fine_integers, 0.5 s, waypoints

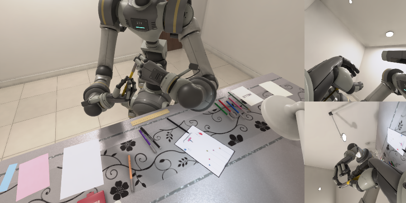R 587 111 289, -47 29 83, 8 95 -29, 0, tips 12 31 104, 19 42 105, 5 46 105, -9 35 50, -18 34 45. L 538 155 348, -73 -67 -14, -50 66 -56, 22, tips 13 -22 104, 20 -57 105, 6 -56 105, -8 -34 55, -18 -33 50. Camera 981 363 605, -68 -28 -67, -37 93 -2
58677,11112,28854,-3045,-5003,-39,31,1172,3112,10417,1941,4168,10495,469,4639,10510,-856,3456,5000,-1839,3375,4539,53753,15465,34840,1278,-18130,9843,2207,1300,-2198,10419,2010,-5690,10530,636,-5641,10513,-795,-3371,5493,-1798,-3276,4982

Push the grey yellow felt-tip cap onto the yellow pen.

58535,11243,29141,-3037,-5019,-30,0,1125,3645,10280,1889,4097,10431,525,4356,10387,-890,3497,5040,-1812,3376,4540,54265,14413,35974,1436,-18443,9794,2256,1308,-2171,10471,2012,-5683,10531,497,-5624,10545,-801,-3370,5451,-1777,-3261,4970
